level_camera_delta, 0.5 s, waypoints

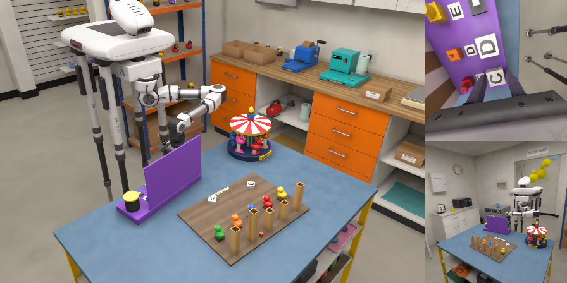R -168 941 1331, 0 100 0, -78 0 63, 43. Base. Camera 1846, 0 52 86, 100 0 0

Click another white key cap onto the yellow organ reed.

R513481511500501500500 B500500500
